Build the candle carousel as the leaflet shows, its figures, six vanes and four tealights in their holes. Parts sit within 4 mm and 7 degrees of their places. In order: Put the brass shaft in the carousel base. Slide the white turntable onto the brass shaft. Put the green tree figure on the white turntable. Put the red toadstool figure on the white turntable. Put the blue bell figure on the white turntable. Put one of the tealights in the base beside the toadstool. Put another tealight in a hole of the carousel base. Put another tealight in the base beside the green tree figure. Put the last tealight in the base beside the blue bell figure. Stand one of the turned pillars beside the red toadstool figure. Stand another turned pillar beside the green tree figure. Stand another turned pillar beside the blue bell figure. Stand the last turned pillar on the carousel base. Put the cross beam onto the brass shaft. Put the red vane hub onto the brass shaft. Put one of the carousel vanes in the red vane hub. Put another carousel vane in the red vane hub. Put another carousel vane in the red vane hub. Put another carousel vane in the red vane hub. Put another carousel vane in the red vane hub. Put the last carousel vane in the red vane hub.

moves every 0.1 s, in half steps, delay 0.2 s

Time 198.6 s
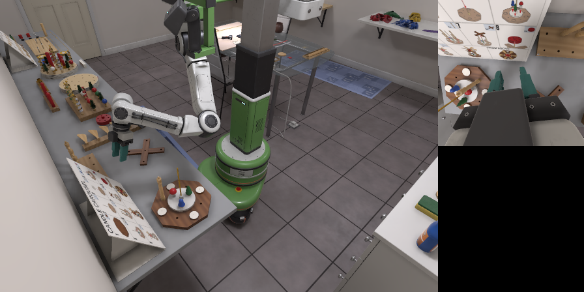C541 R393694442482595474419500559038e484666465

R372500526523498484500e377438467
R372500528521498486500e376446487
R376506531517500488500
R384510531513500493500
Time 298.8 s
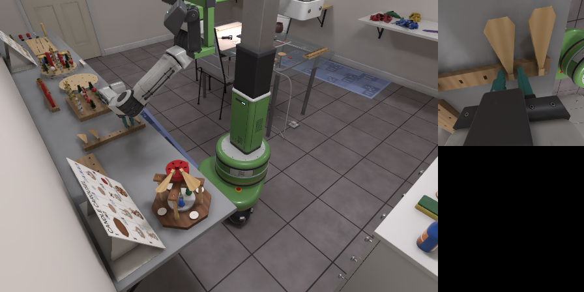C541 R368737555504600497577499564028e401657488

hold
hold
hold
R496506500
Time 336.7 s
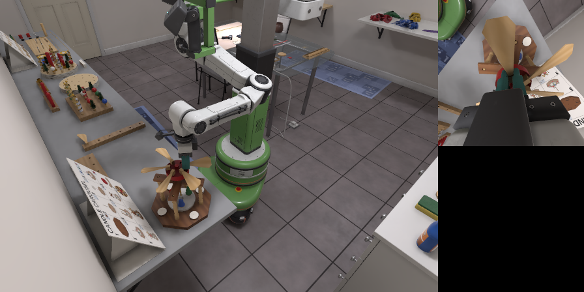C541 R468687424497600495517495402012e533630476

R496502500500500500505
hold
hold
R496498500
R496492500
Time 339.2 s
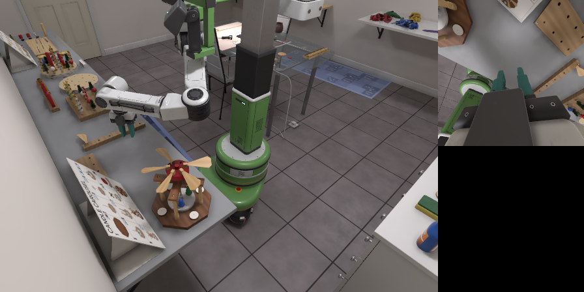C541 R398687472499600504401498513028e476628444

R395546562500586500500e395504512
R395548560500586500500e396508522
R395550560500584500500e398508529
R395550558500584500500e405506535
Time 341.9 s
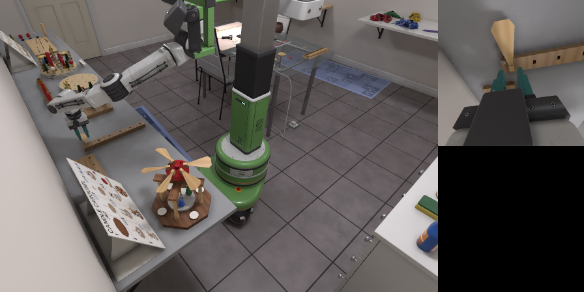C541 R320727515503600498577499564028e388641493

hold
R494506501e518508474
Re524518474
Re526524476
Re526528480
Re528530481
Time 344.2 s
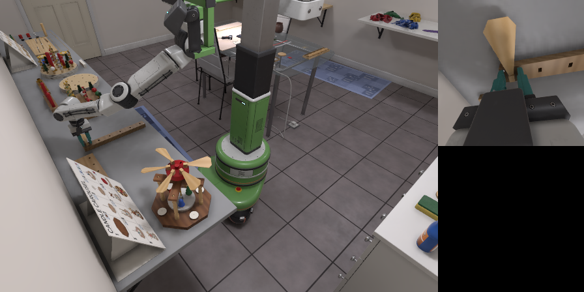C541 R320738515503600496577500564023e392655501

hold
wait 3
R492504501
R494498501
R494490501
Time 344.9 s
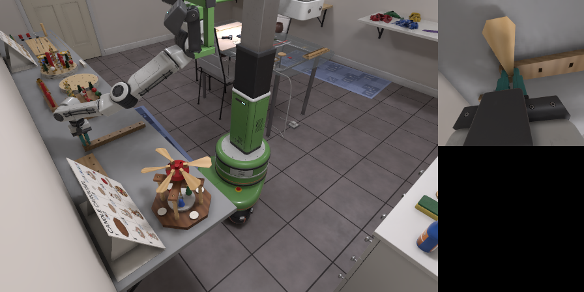C541 R320738515503600496577500564013e392655501

R496484498
R501478494500502498500
R513474489500504498500
R532470479500508500500
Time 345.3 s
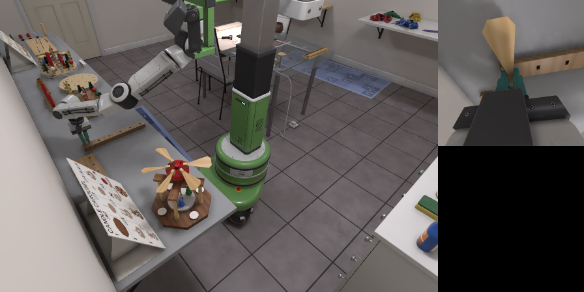C541 R321735515503600496577500564012e393655499

R553468469502514500500
R576466455504518498500
R592464447504522498500
R601460445502524498500e615508401
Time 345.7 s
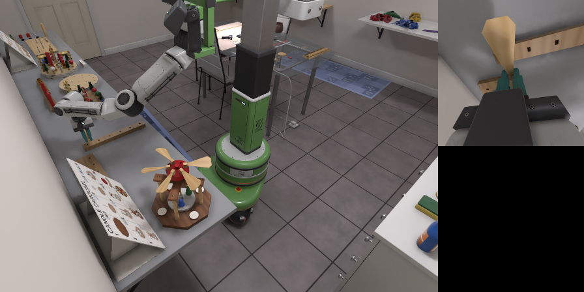C541 R330727509502600496582501557012e401656488

R605456444502524498500e618498409
R607452444502526496500
R605450444502526496500
R603448444502526498500
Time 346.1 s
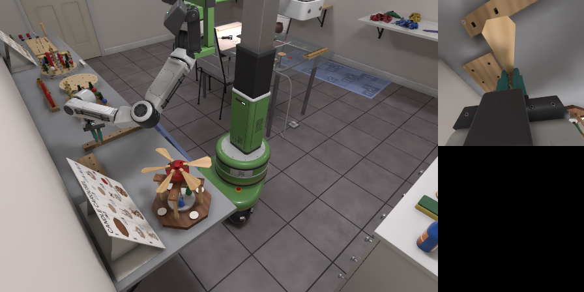C541 R352717497501600497590500543012e421658469

R604446446504526498500
R604442446502526496500e626462446
R602442447502526496500e625430440
R602440447502526498500e630422450
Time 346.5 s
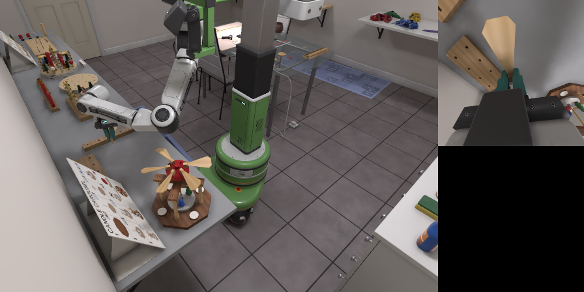C541 R374705486501600498597500525012e444655457

R602440447504526498500e636434468
R602440447504528498500
R601440445504528496500
R601440443502528496500
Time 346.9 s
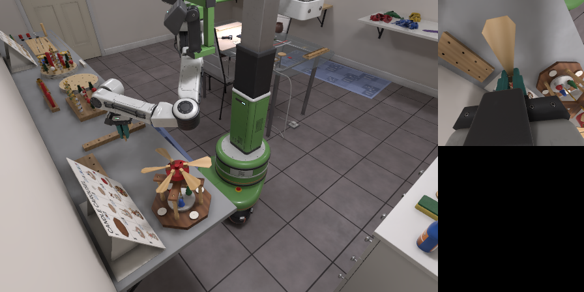C541 R396692474501600499600499506012e466642448

R599444441502528498500
R601448439502528498500
R603454436502526498500e641428543
R602464432502524498500e633418552
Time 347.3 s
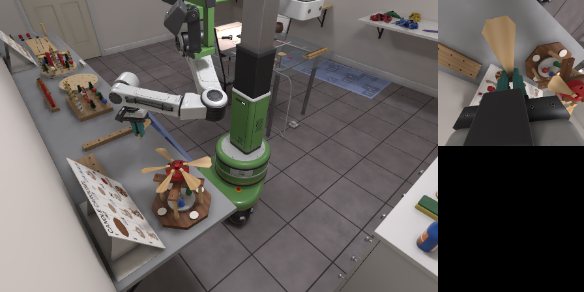C541 R418679462502600500599498486012e491631448

R602474428502520498500e622442563
R600488427502516498500e611468570
R598500425502510498500
R586514430500506498500
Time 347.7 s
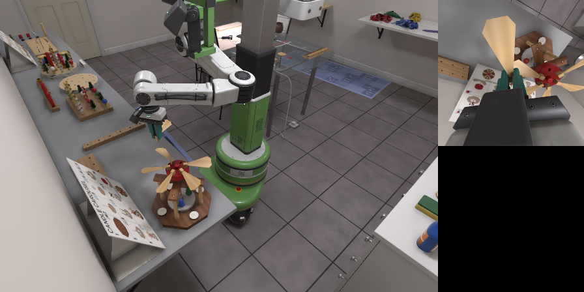C541 R441671448503600501595497469012e515618456

R573526439
R550530455
R531530469
R515528485
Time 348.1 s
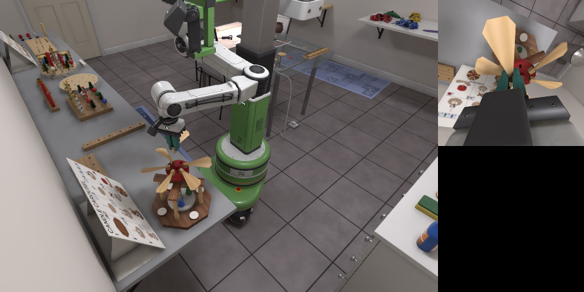C541 R459674434504600501594497466012e528617466

R503522494
R498516498
R496510500
R496506500
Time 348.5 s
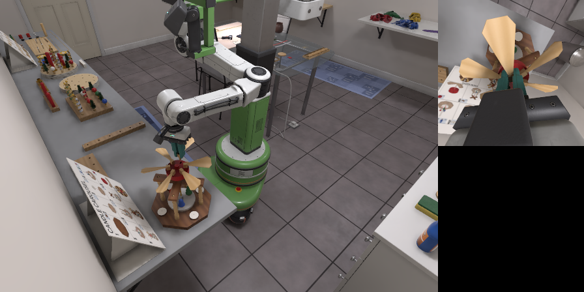C541 R462679430504600501594497466012e530619469

hold
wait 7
R496500502
hold
hold
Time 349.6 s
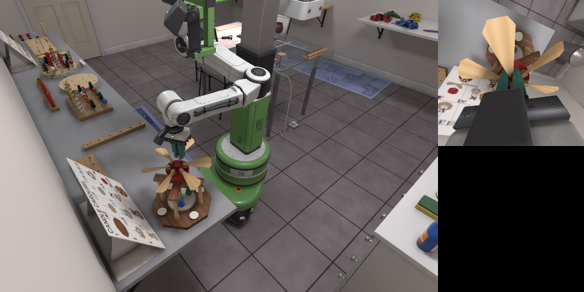C541 R462680430504600501594497466012e530620469

hold
R498504500498500500500
R498506500494500501500
R498508500490500501500
R498510500488500503500
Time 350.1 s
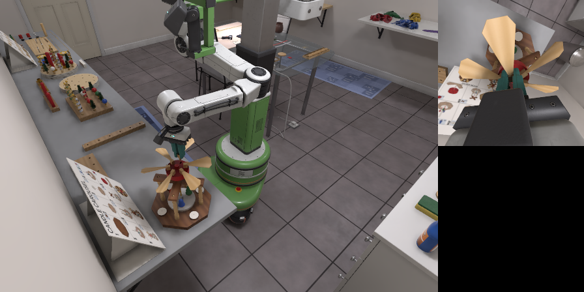C541 R462679430504600500594496466012e530620469

R498512500490500503500
R498514500492500503500
R496516500
R496516500e513500515
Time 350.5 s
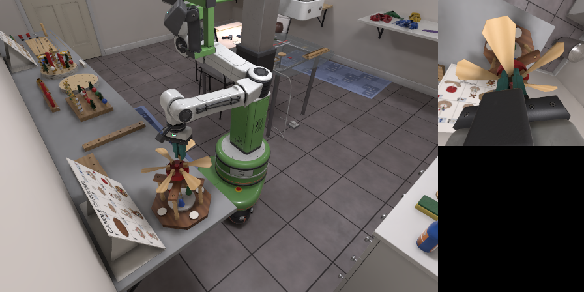C541 R463681430502600493594496466012e532621472

R496518500500502500500e511500513
R498518500500504500500
R498518500500504500500
R498516498
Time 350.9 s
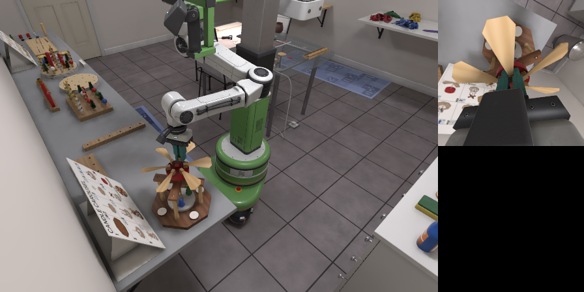C541 R463683430501600491594496466012e533622473

R496512498500502498500
R496508500
R496506500500502500500
hold
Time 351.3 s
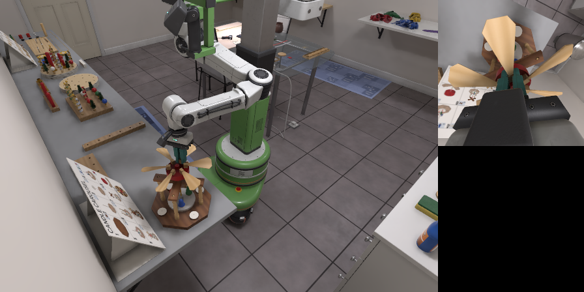C541 R463687430501600491593496464012e533623473

hold
hold
R496502502500500500510
R496502502500500500505
hold
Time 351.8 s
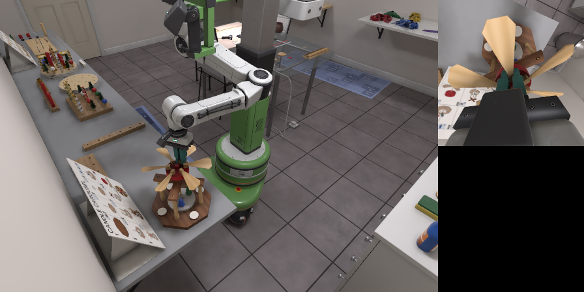C541 R463687430501600491593496463012e533624473

hold
hold
hold
R496498500
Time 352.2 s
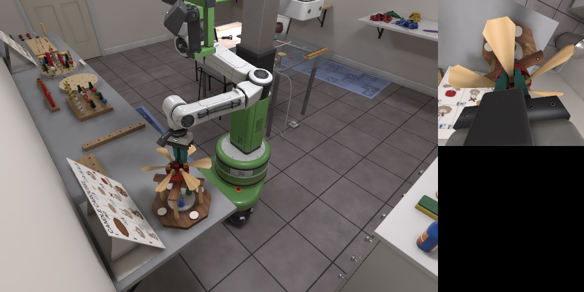C541 R463687430501600491593496463017e533624473

R496492500
R496480502
R496464502
R496448502
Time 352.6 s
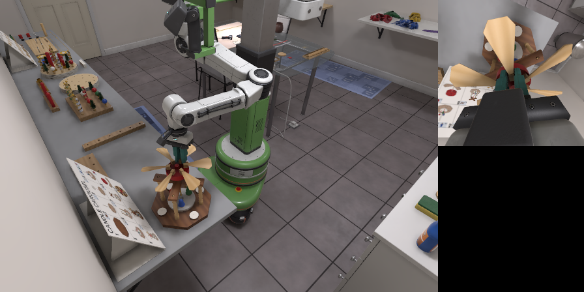C541 R463685430501600491593496463017e533623473

R496434504
R496430502500500498533
R496432502
R494446501
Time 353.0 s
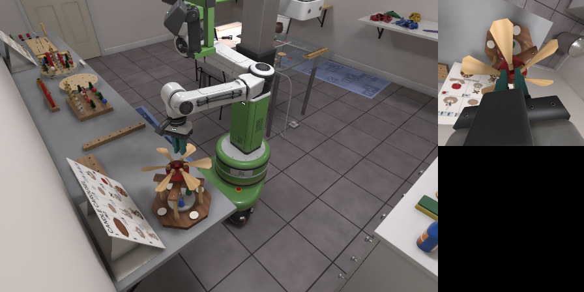C541 R463673431501600490593496463017e534617472

R496462500
R496480500
hold
hold
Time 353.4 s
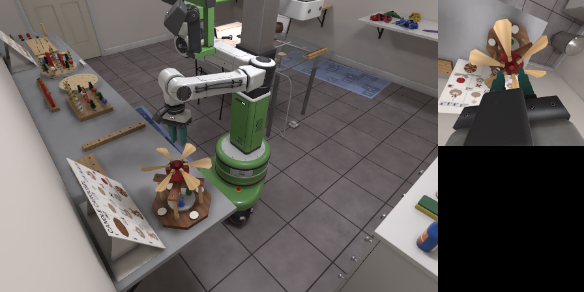C541 R463662431501600490593495463035e534610471

hold
hold
R496502500
hold
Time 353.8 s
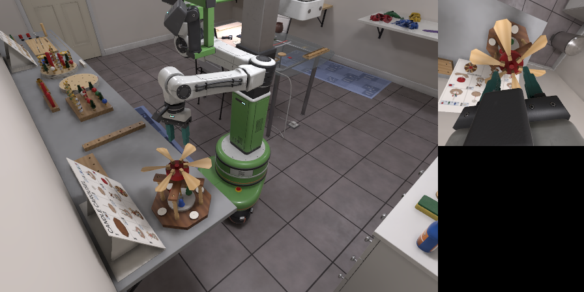C541 R463661431501600490593495463050e534610471

hold
hold
hold
hold
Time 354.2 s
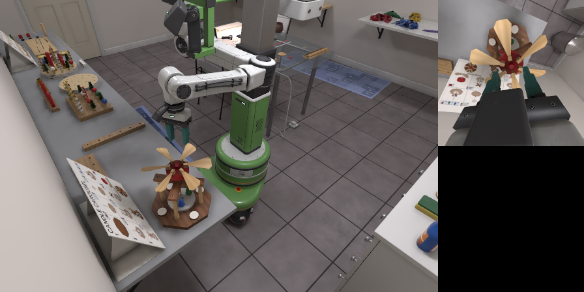C541 R463661431501600490593495463050e534610471

hold
hold
hold
hold
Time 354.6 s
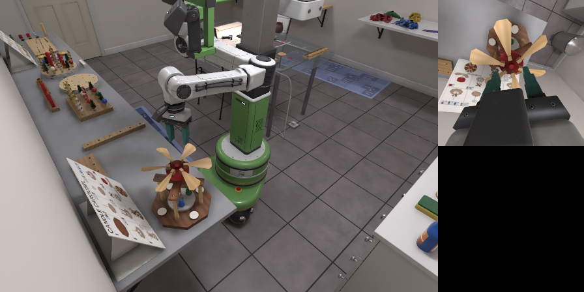C541 R463661431501600490593495463050e534610471

done
